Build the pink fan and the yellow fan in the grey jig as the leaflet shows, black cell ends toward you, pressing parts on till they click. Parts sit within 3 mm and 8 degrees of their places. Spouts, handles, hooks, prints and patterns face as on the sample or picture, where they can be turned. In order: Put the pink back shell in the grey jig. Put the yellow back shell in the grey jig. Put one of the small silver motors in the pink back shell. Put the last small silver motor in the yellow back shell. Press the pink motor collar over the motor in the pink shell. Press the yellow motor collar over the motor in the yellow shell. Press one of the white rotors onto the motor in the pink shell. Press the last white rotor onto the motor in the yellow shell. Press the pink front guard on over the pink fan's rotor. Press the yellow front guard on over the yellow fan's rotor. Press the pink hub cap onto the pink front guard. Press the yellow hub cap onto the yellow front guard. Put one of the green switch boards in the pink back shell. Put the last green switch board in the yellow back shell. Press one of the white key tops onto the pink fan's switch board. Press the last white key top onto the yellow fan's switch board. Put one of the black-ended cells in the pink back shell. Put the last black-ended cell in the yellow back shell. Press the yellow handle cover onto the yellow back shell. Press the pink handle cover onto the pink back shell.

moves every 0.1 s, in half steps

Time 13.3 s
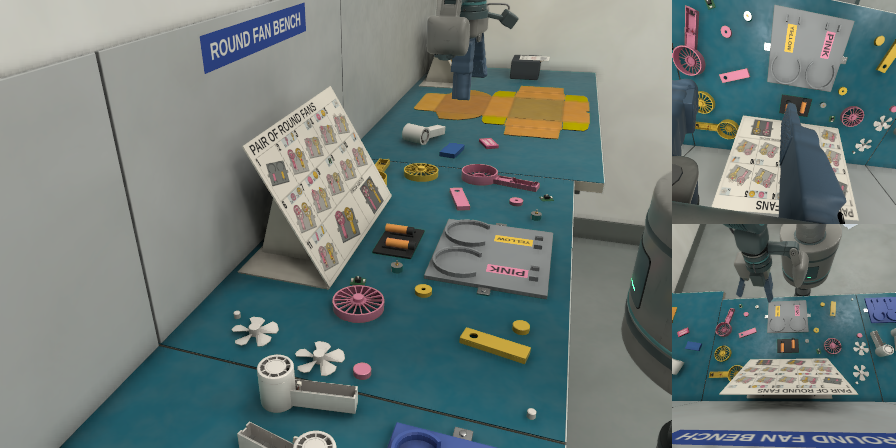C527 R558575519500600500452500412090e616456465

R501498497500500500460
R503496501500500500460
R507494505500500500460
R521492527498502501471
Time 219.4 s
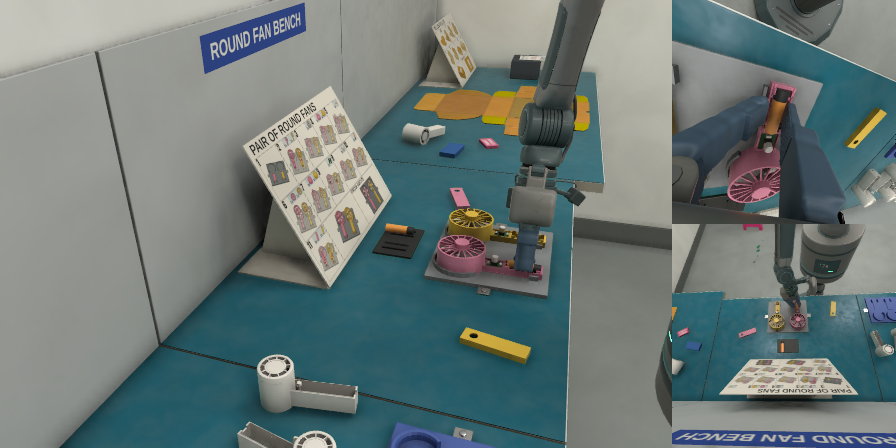C527 R582643475489595472467470411020e604489471

R500496500
R499488498
R496474501
R491458505
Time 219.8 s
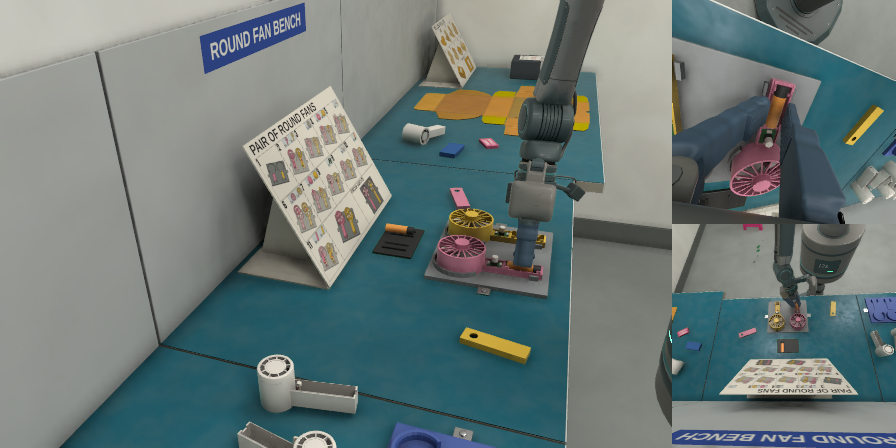C527 R582639475489595472467469411019e605487470

R472448523
R448450545
R429462562500500500503
R421474568
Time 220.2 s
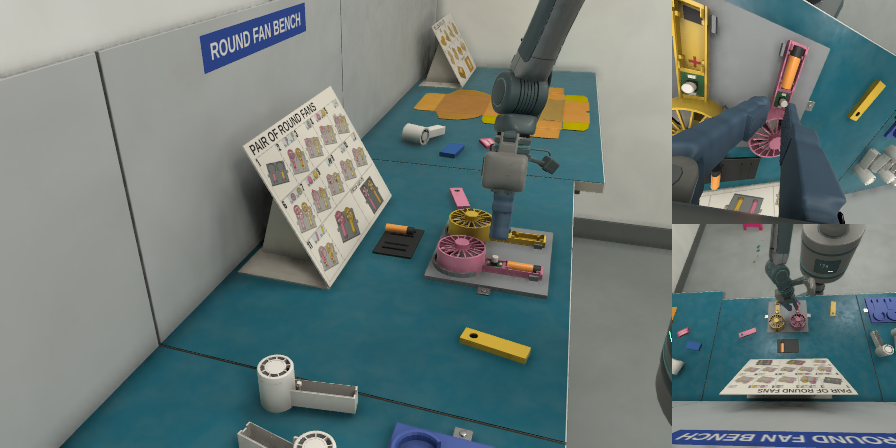C527 R570631486489595472467469411019e604484467

R419482570500498500500
R419488570
R419494570
R419500571
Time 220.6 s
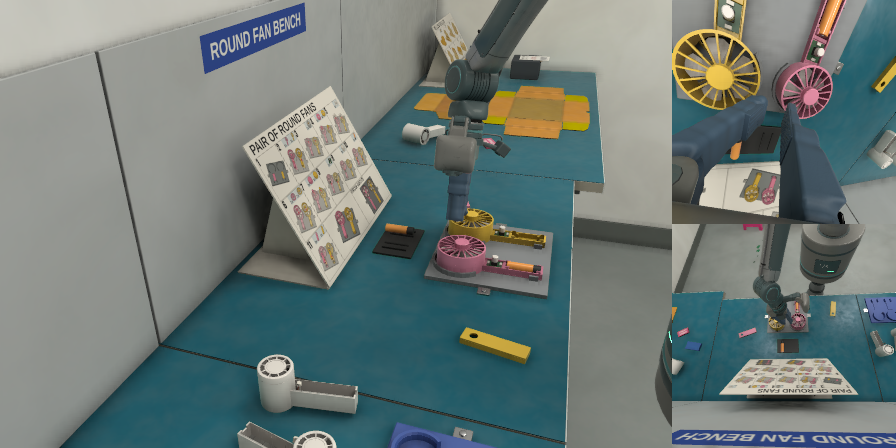C527 R553629501490595471467469411022e597493469

R419506571
R419512569503500501500
R424522566
R434532558503498501500
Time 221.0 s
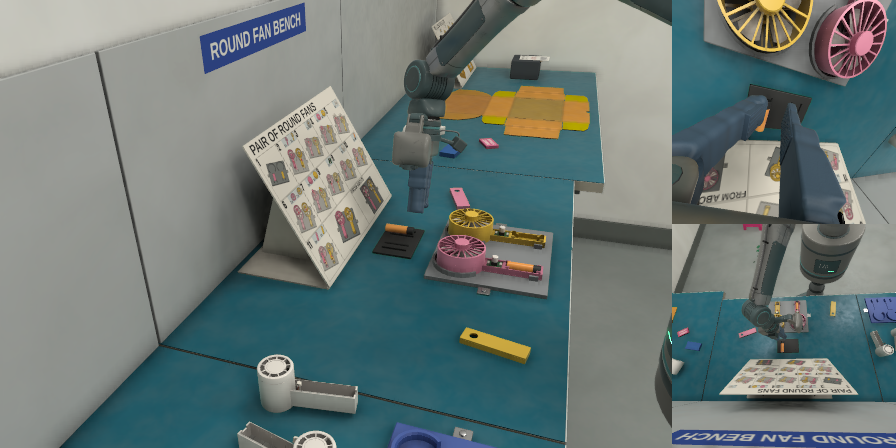C527 R536633516490595471468470410022e590509474

R453536540
R477528519
R493516505
hold
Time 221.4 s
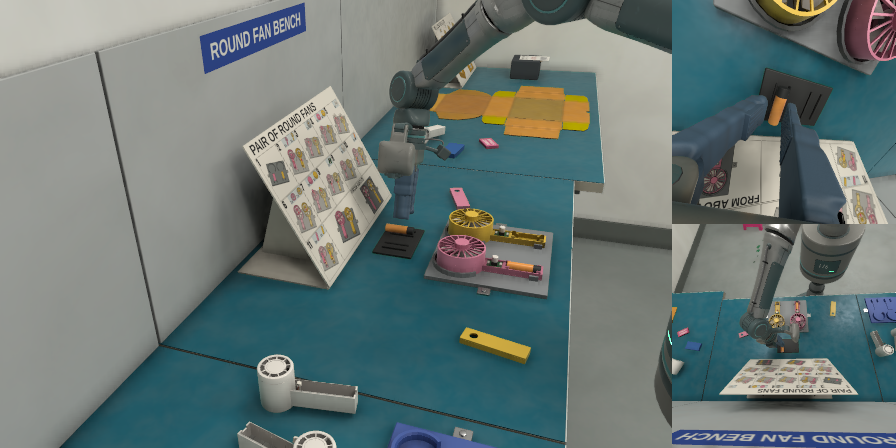C527 R531638520490595472468470410022e587521477

hold
hold
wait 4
R497504492500502500500
R492516484
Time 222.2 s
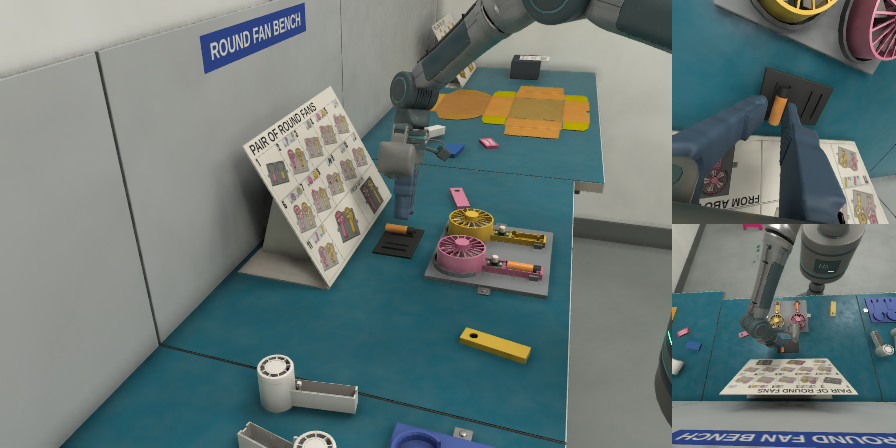C527 R531639520490595472468470410022e587521477

R491526480500502500500
R493526487500502500500
R499518496
R501510497
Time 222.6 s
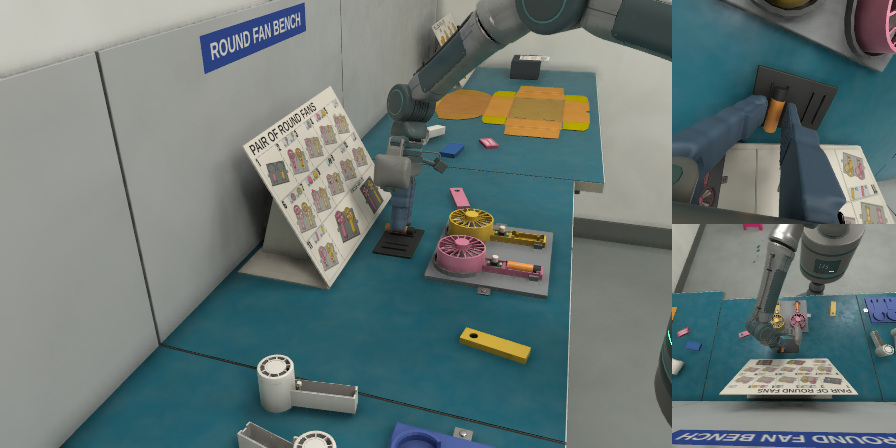C527 R530644518490595472467470411022e585525477

R501502497
hold
R501498497500500500493
R501502497
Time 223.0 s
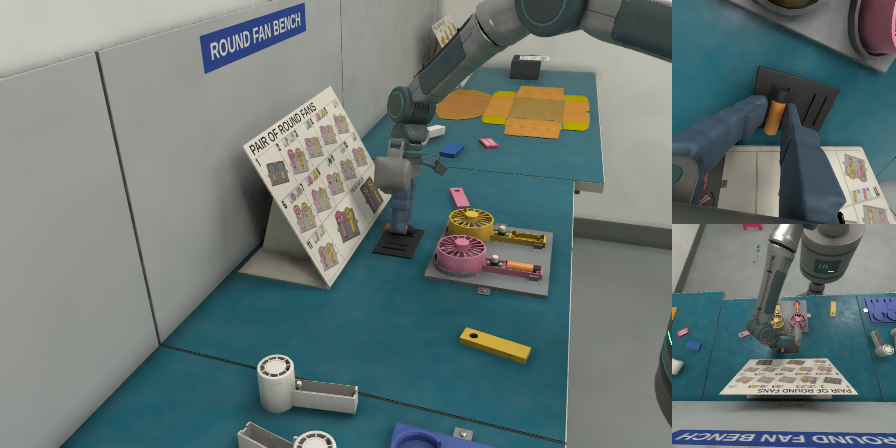C527 R530645518490595472467470411022e585525477

hold
hold
R501498497502500499495
hold
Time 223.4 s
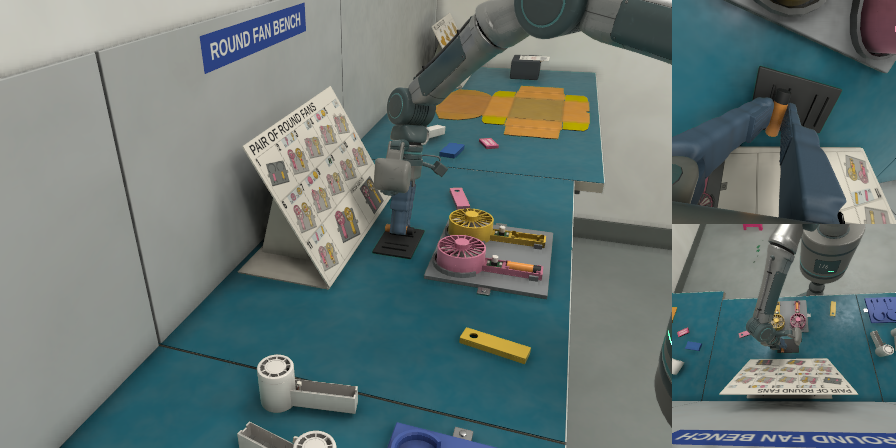C527 R530646518490595472467470411015e585526477

R501496497500500500494
R501496497500500500504
hold
hold
